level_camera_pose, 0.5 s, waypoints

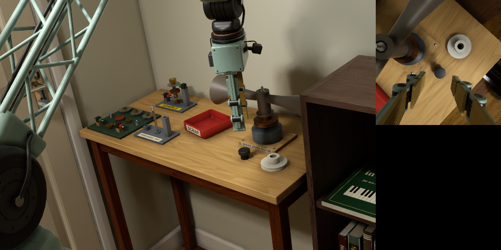R 42 661 1428, 1 100 1, -21 1 -98, 60. Camera 794, -7 42 91, 99 17 0
R511665607501600501479501402060

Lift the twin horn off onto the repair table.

R520641616500600500452500412060
